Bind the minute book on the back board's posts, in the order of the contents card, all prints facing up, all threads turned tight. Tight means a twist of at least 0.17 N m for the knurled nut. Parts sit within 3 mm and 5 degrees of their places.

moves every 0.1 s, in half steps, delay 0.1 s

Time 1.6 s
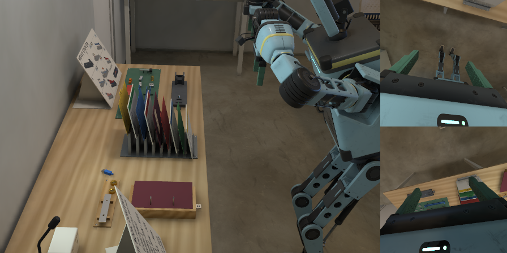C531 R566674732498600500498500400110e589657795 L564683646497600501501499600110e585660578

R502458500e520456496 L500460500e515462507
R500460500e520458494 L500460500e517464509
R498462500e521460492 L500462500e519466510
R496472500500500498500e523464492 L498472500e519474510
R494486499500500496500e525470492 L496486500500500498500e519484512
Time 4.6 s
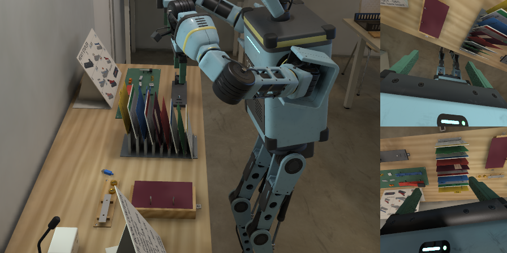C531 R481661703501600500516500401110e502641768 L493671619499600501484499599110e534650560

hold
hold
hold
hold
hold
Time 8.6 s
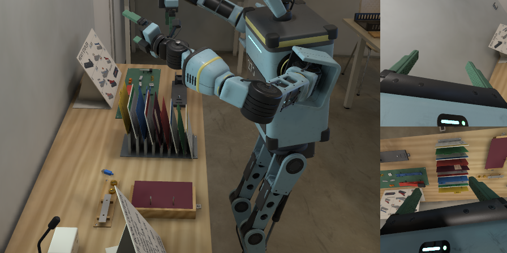C531 R482661703500600500516500401110e503641768 L454633630431484570516591537110e551656544

L537542513425522574500
L536558507423522572500
L532574499426524568500
L529588490426526562500
L528596480427528558500
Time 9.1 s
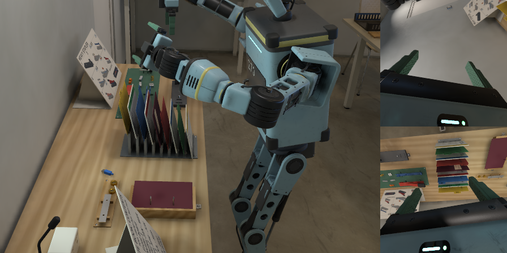C531 R482661703500600500516500401110e503641768 L462646632453499588458588478110e553659543

L527600470427530552500e505512494
L522604458430532544500
L521606448432532538500
L520598437435534534500
L520596431437534529500e504508498
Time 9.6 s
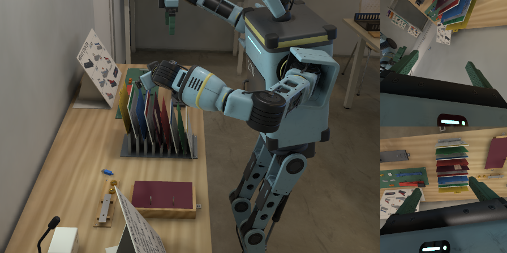C531 R482661703500600500516500401110e502641768 L469677620471545584414526456110e554661541

L519590425440534523500e502510498
L517582421444534517500e502506498
L519574419449532510500e502504498
L519564417451530506500e504504498
L521556420455528504500e504504498
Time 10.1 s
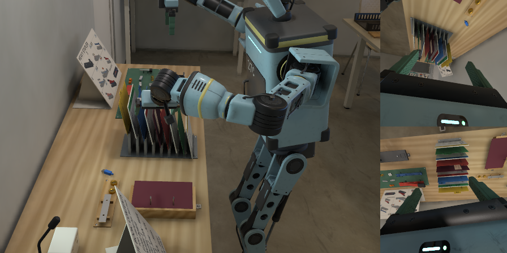C531 R482661703500600500516500401110e503641768 L474699599483580558402492483110e556663540

L521546424460524500500e504504498
L518538429464522499500e502504498
L518532435468520497500
L517526441472518496500
L515516449478516494500
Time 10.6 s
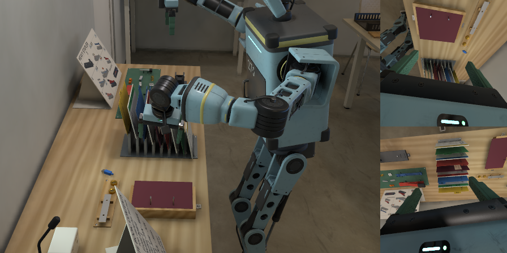C531 R482661703500600500516500401110e503641768 L480711579493595530401490508110e557665539

L514514459482512494500
L511512467484510497500
L508508475488508497500e500506500
L506504482492504497500e498508500
L503502492
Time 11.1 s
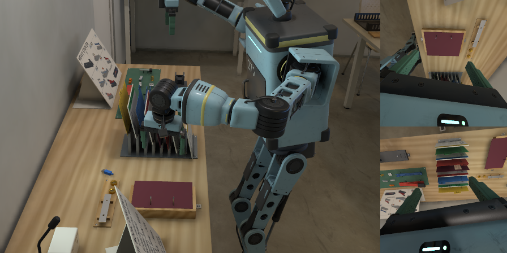C531 R482661703500600500516500401110e503641768 L483714569499599516402496519110e557665539

hold
hold
hold
hold
R500516496494508497460e505500512 L500522500500500500460
R503532494489514493460e512502525 L500544500500500500460
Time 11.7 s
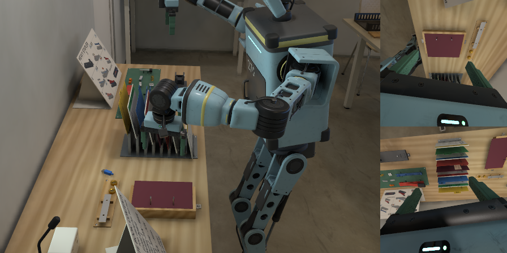C531 R482661703500600500516500401110e503641768 L483714568499599515402496519110e558665539

R502540498489520489460e512504527 L500554500500500498460
R500542500489524487460e512504527 L500548500500500500460
R496548504489528485460e506518527 L502554500500500500472
R495546506491530485460e504528524 L500550500
R495550508491530483470e504532524 L500550500
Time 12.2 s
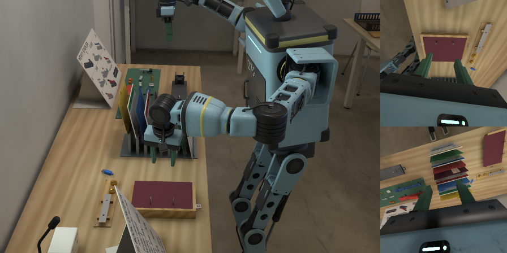C531 R482672703509599489495490401048e505643775 L483727568500599515402497519045e557670539

R493552509491530483500 L500550500
R491554511491532483500 L500552500
R493550509491532483500 L500550500
R495550510491532483500 L502550500498500500500
R495550512493534483500 L500550500
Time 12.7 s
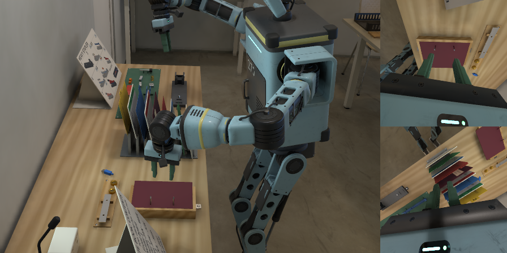C531 R480684705519596479467486407018e506652782 L483740568500599515402497519045e557675540

R493550511493534485500 L500552500
R495548512493532485500 L500552498
R497546514493532485500 L500550500
R497546514493534485500 L500546500
R497546514495534484500 L502528500
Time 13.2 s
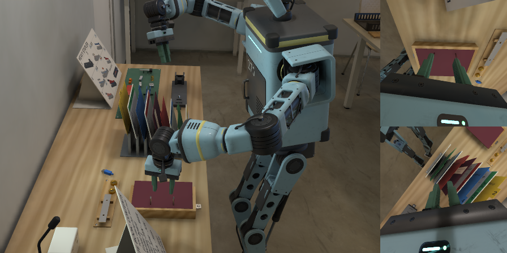C531 R479699708524590464435488425018e510661789 L483755568500599515402497519045e555680542

R497544514495532484500
R499542514495532486500
R501542516495534486500 L500500500
R500542518495534484500
R502542518495534484500
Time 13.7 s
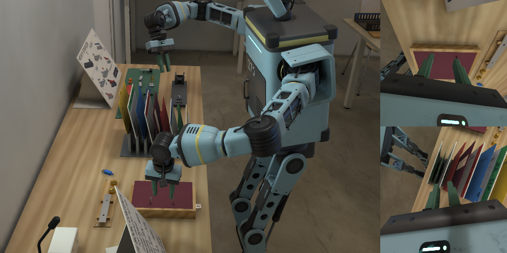C531 R478711712524584452413496450018e516668796 L483759568500599515402497519045e555682542

R504540518495532484500
R504540518495532484500
R505540516495532484500
R507540515496532482500
R507542511498532482500
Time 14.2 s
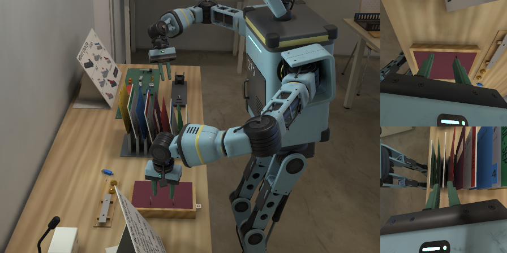C531 R479723717520579441403510479018e523673802 L483759568500599515402497519045e555682542

R507544507497530484500
R510546499497518490500
R511546493
R507528493
hold
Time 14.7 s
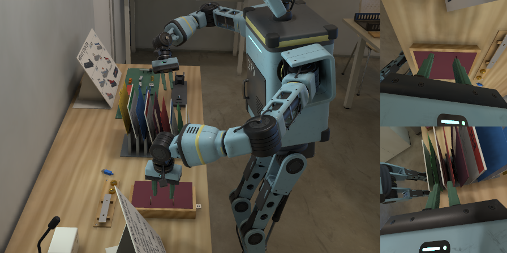C531 R482735718517575436402521499018e526677805 L483759568500599515402497519045e555682542

R500500500
hold
R500504498
R507520489e492500495
R514536477
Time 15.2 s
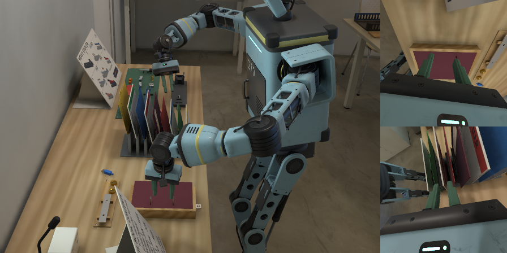C531 R482736717517575436402521499018e526677805 L483759568500599515402497519045e555682542

R515546469
R513548467
R508538475
R506524482
R503512492
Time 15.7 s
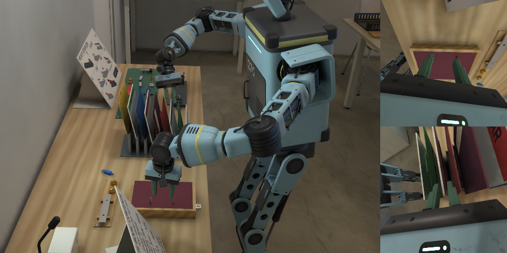C531 R485748709517575436402521499018e522681801 L483759568500599515402497519045e555682542

hold
hold
R500500500500500500482
hold
hold
hold
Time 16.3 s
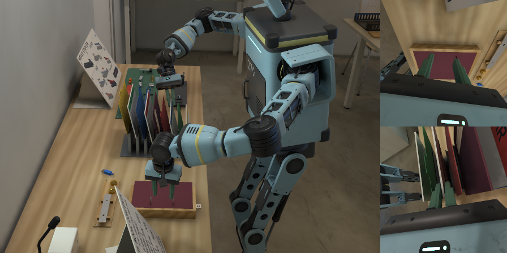C531 R485749709517575436402521499004e522682800 L483759568500599515402497519045e555682542

R500496500
R498478500
R495456493
R492438477
R492428459498502500500
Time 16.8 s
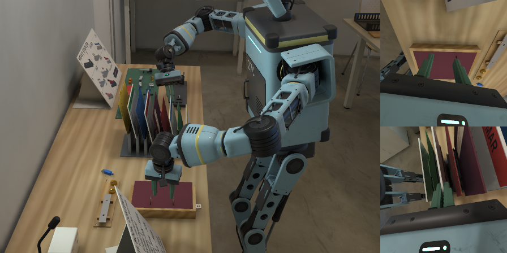C531 R485744708517575436402521499004e522680801 L483759568500599515402497519045e555682542

R487426437490506497500
R483430422483510492500e467488469
R476442410475514490500e463498463
R473456401473520488500
R475472399473522484500
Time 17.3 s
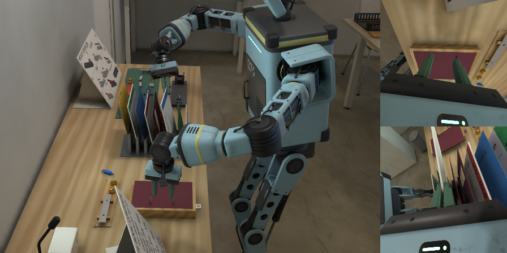C531 R480725688514565425404527505004e514677794 L483759568500599515402497519045e555682542

R481482400475522482500
R488496405478522478500
R500506414482522474500
R516514427487522471500
R533520439489518469500
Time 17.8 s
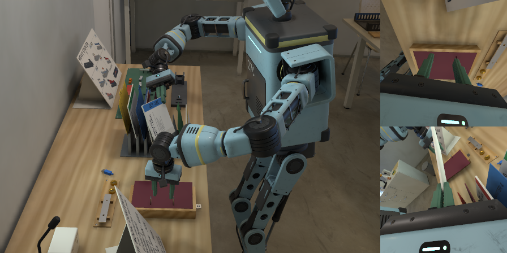C531 R476722664509548413412545516004e505684780 L483759568500599515402497519045e555682542

R551526450491516467500
R562528459495514465500
R565528464495512465500
R569528466497512466500
R571526466497514466500
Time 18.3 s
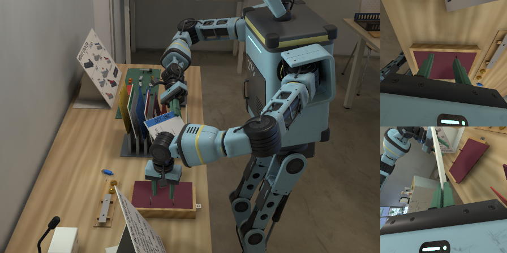C531 R492730649509538408437574525004e502687773 L483759568500599515402497519045e555682542

R567520464497514468500
R564520461495514467500
R556514461495516467500
R542510459493518467500
R528506458492522471500e496526457
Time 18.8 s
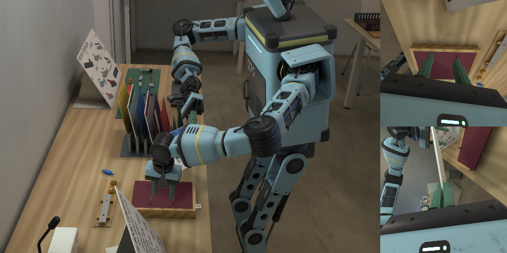C531 R508735640507533406464589529004e497685761 L483759568500599515402497519045e555682542

R508504457490526475500
R490500455490528481500
R476500456489530485500
R470500455489532489500
R468502457489536493500
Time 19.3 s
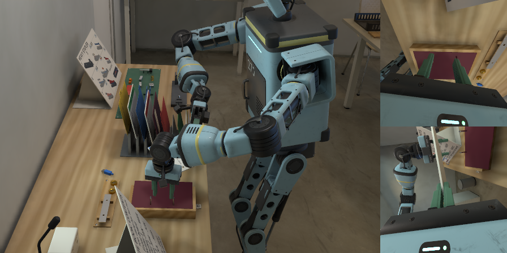C531 R508736628489525404491596526004e496693749 L483759568500599515402497519045e555682542

R471506459490536497500e509538443
R478520458490536501500
R486536457490536503500
R497552466490536505500
R506562476491534507500e557582443
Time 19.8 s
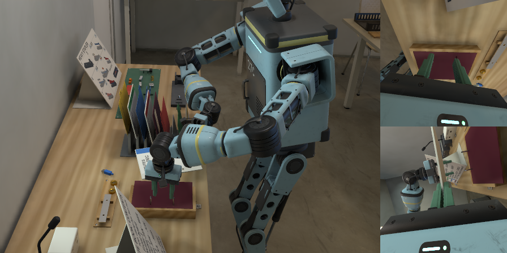C531 R501741616458517411501598518004e501707734 L483759568500599515402497519045e555682542

R510566483493530505500e557570449
R507560485495524506500e552554456
R499544484498514504500
R494524481
R493510487
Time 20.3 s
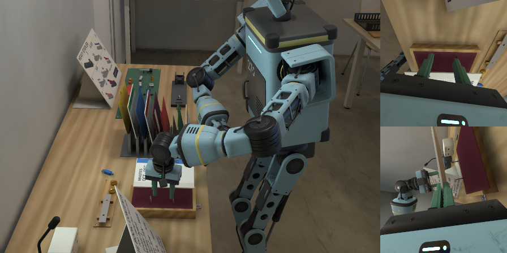C531 R502757610436509424500599512004e515724720 L483759568500599515402497519045e555682542

L500502500
R500500500
hold
R500502500
R498516496
R499528490500498502500
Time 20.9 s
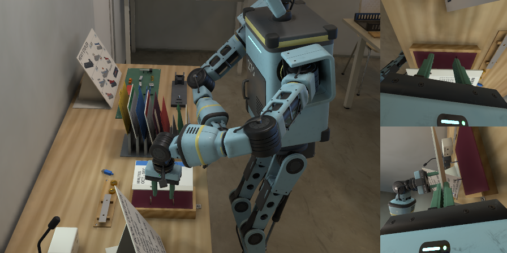C531 R501758609436509424500599512004e516724719 L483759568500599515402497519045e555682542

R499528490
R501522494
R500516496
R498512498
R500512500
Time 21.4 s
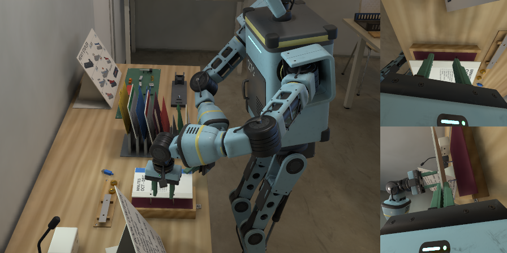C531 R501765607437509423500599512004e519727716 L483759568500599515402497519045e555682542

R500514500
R502518498502500500500
R500522498506500501500
R500522500510500501500
R500520500510500501500e499496492
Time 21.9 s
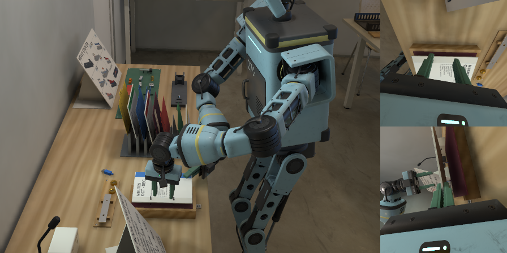C531 R501770606437512423500599515004e521728715 L483759568500599515402497519045e555682542

R500512500
hold
hold
hold
R500500500500500500515
hold
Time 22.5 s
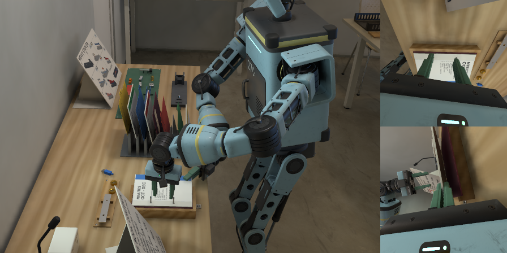C531 R501772606437514424499598519004e521728714 L483759568500599515402497519045e555682542

hold
hold
R508500501
R526498502
R546498506
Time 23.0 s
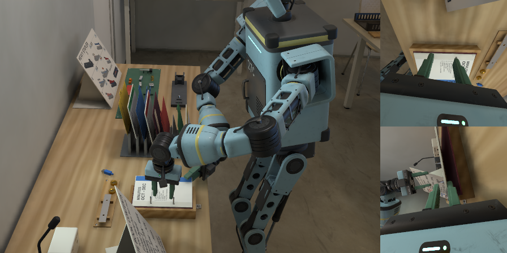C531 R501772606437514424499598519019e521728714 L483759568500599515402497519045e555682542

R561498511
R555486515502496500500
R529464517508486505500e468478525
R496442520511478509500e435448536
R472428524515472509500e418424545
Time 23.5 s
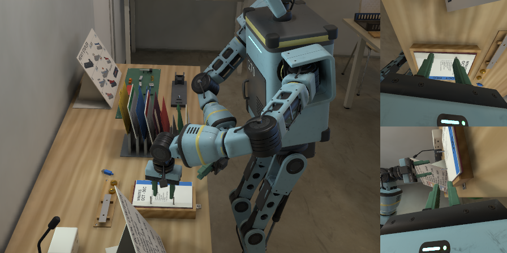C531 R514768609440516421497598522019e521729718 L483759568500599515402497519045e555682542

R458422526517470512500e413406553
R449418528517468514500e419390553
R447422531517468512500e431382556
R442424539517468512500e443376559
R440432549517468514500
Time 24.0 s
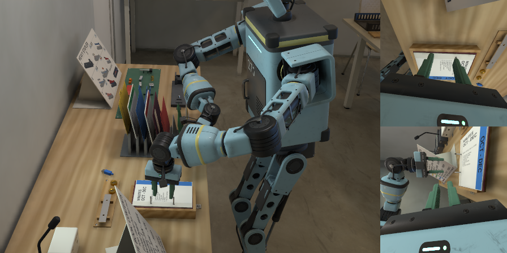C531 R503747617462523411480592533019e499703732 L483759568500599515402497519045e555682542

R441440559517468514500
R444446567517470516500
R445454576517470518500
R445462581517470518500
R446466586519472518500
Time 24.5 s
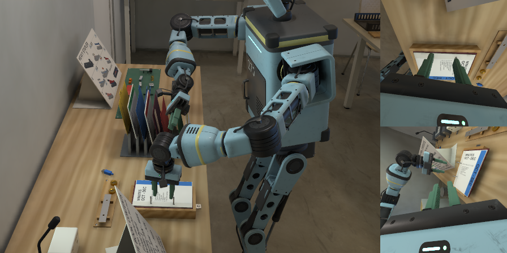C531 R486730636486536408454581538019e493676753 L483759568500599515402497519045e555682542

R448468588518474520500
R452470590516474521500
R452474592516474521500
R452476594516472520500
R454478594514472519500
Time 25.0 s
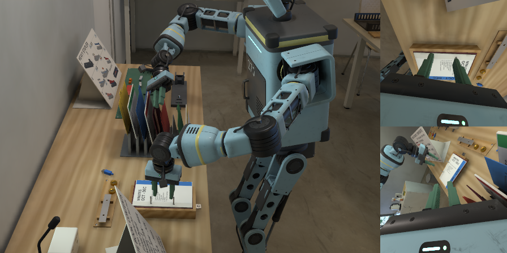C531 R472721661501549413431563535019e500671775 L483759568500599515402497519045e555682542

R454482594514472521500
R456482594514472521500
R455482596514472519500
R455486598514472519500
R455488598514472521500e505484508
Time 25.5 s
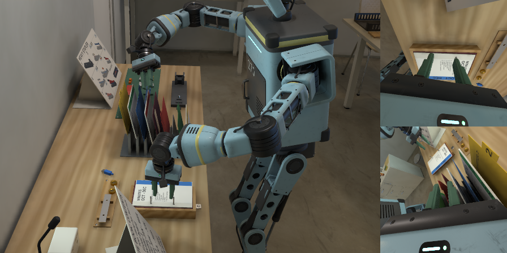C531 R460716688512561422413544521019e506670785 L483759568500599515402497519045e555682542

R457492599514472521500e503482506
R461498597514474521500e504488504
R466508587512476519500
R474514572511480517500
R486530545509486511500
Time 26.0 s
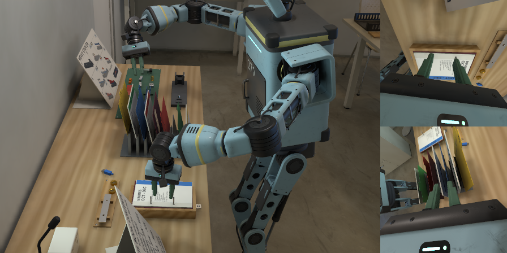C531 R449715714516573433403524503019e508668787 L483759568500599515402497519045e555682542

R499540512
R506538495
R505520494
hold
hold
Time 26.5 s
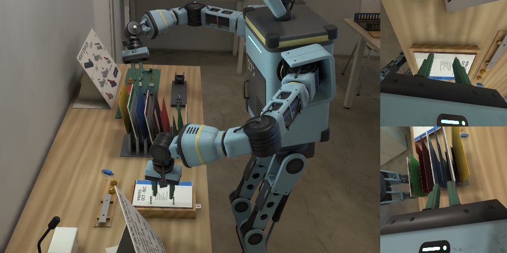C531 R449723717517575436402521499019e508670787 L483759568500599515402497519045e555682542

R505520486
R510540473
R513550465
R511548467
R508540475
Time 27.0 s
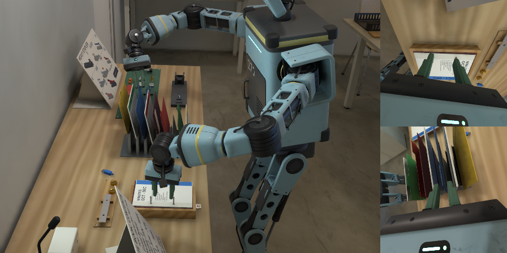C531 R451731712517575436402521499019e507673785 L483759568500599515402497519045e555682542

R506526482
R503512492
hold
hold
R500500500500500500482
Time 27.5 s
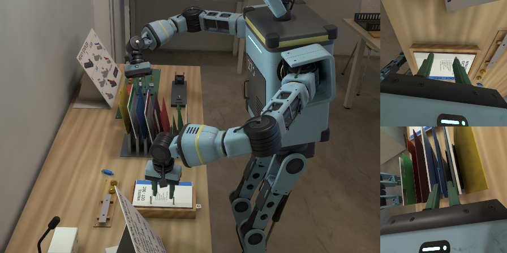C531 R452736709517575436402521499019e506676784 L483759568500599515402497519045e555682542

hold
hold
hold
R498488500e500488502
R496468498e498480502
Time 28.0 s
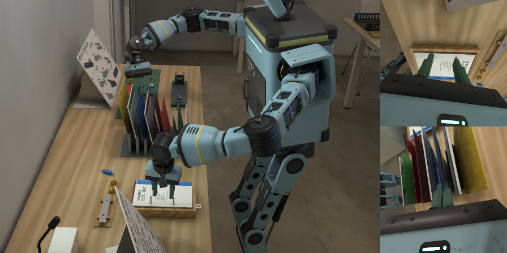C531 R452736708517575436402521499001e506676784 L483759568500599515402497519045e555682542

R493446485e496474498
R493432469e491470487
R494428449496500500500e486470477
R492434433492502497500
R487446421491506493500
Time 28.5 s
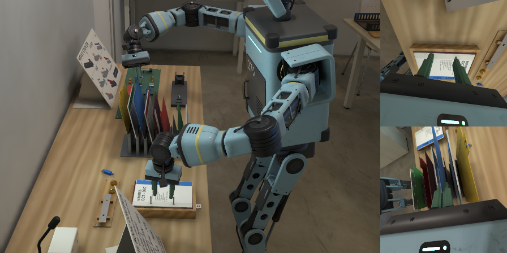C531 R451719700516574435402521499001e504669781 L483759568500599515402497519045e555682542

R484458410487508491500
R482464402485510491500
R481474396483512488500
R484480390481516486500
R486490388483518484500
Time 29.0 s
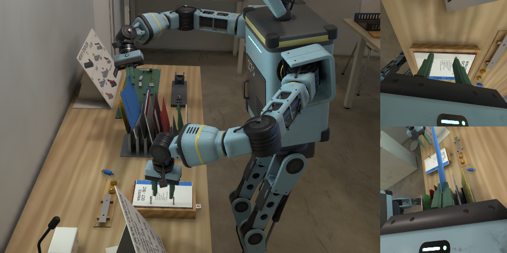C531 R446709674517563424405531505001e497669766 L483759568500599515402497519045e555682542

R489498391483520482500e482516430
R493506391484522480500e488520435
R499514394484524479500e491526439
R507522396486526479500
R514528405488528479500
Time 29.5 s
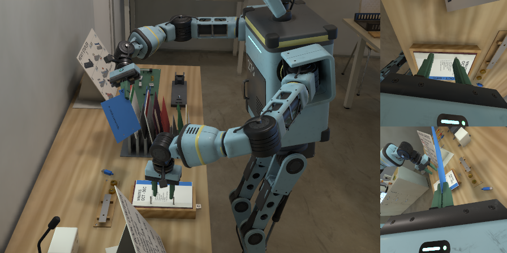C531 R444711644511548413415549517001e492675747 L483759568500599515402497519045e555682542

R525536416490528479500
R536546431492530479500
R547550448494530479500
R559554465494530479500
R571550474492530477500
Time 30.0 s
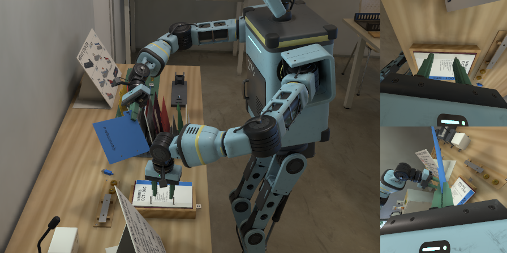C531 R453722624495541409434567534001e493681739 L483759568500599515402497519045e555682542

R580548481490528475500
R588548486490526477500
R593546488488526477500
R593538488486526479500
R590536486486526481500
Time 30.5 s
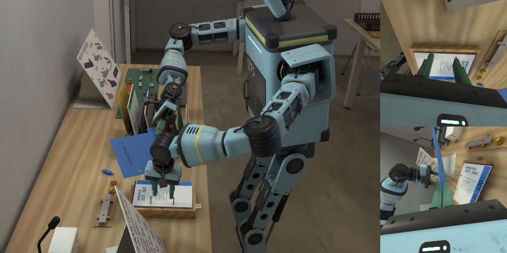C531 R474734620480535408458581540001e493682739 L483759568500599515402497519045e555682542

R584536485485528483500
R572540484483530484500
R558546481481530486500
R544552482479530488500
R534552483477528490500
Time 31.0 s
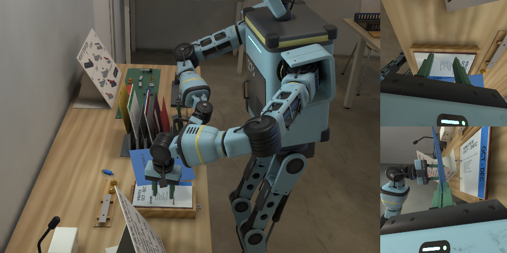C531 R497747615459525412485593534001e499702733 L483759568500599515402497519045e555682542

R525548486475526490500
R517540491475526492500
R513534493479524492500e555558473
R509530493484520495500
R499526488490514497500
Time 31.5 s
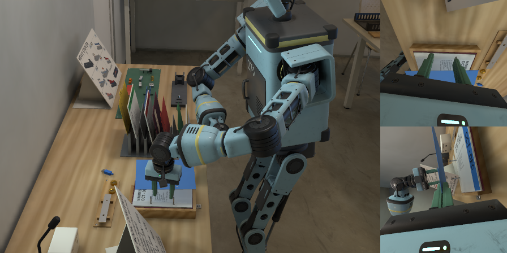C531 R502758612440511421499599515001e515726726 L483759568500599515402497519045e555682542

R492522481
R489512483 L500500500
R495506493
R500502498
hold
hold
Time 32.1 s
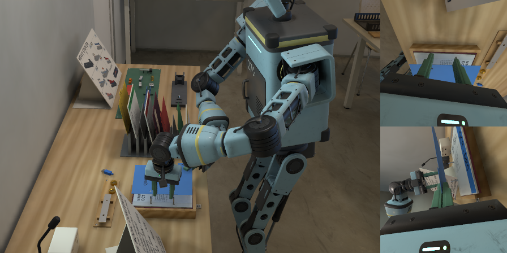C531 R501763608437509423500599512001e521729721 L483759568500599515402497519045e555682542

R501508494
R501514488
R501514490
R500512496
R500512500
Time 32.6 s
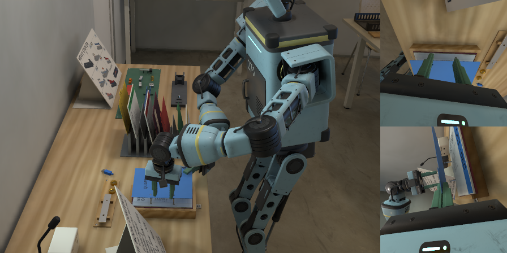C531 R501765607437510423500599512001e522730718 L483759568500599515402497519045e555682542

R500514500
R500518500502500498500
R500520498508500499500
R500520498510500501500
R500518500508500501500
